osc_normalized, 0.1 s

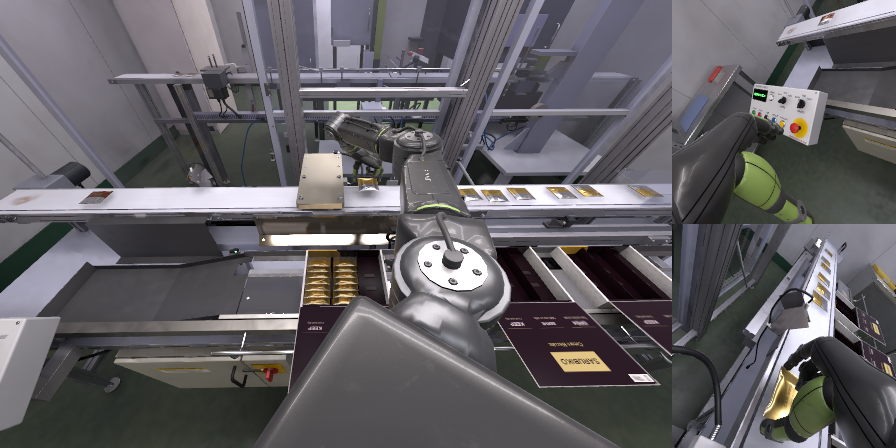R 357 -703 164, -1 -2 -100, -82 -57 2, 46, tips 15 4 124, 15 87 125, 6 44 69, -10 40 61, -21 40 56. L 449 253 360, 0 0 -100, -100 0 0, 96, tips 15 12 123, 21 -106 124, 4 -106 125, -13 -107 122, -28 -104 102. Base. Head -56 45. Camera 67 -69 623, 40 -58 -71, -83 -56 0

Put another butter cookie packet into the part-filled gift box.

[-0.001, 0.005, 0.002, 0.000, 0.000, 0.000, 0.35, 0.000, 0.000, 0.000, 0.000, 0.000, 0.000, 0.000, 0.000, 0.000, 0.000, 0.000, 0.000, 0.000, 0.000, 0.000, 0.000, 0.000, 0.000, 0.000, 0.000, 0.000, -1.00, 0.000, 0.000, 0.000, 0.000, 0.000, 0.000, 0.000, 0.000, 0.000, 0.000, 0.000, 0.000, 0.000, 0.000, 0.000, 0.000, 0.000, 0.000, 0.000, 0.000]
